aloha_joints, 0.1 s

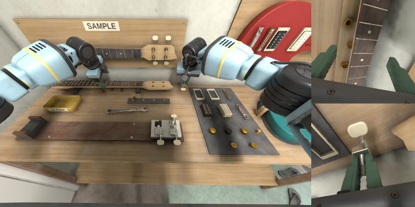R joints 121 16 -94 55 -102 76 -128, 723 -164 934, 34 -7 -94, 19 98 -1, 10. L joints 116 35 -83 65 73 -74 -59, 723 287 947, 41 0 -91, 91 0 41, 85. Torso joints 391. Base. Camera 200 0 1295, 69 0 -72, 1 -100 0
[2.020, 0.603, -1.440, 1.136, 1.280, -1.288, -1.025, 0.77, 2.108, 0.287, -1.648, 0.964, -1.774, 1.325, -2.241, 0.09, 0.391, 0.000, 0.000, 0.000]

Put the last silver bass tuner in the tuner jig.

[2.019, 0.602, -1.441, 1.134, 1.280, -1.288, -1.026, 0.77, 2.162, 0.314, -1.625, 1.058, -1.746, 1.415, -2.084, 0.00, 0.391, 0.000, 0.000, 0.000]
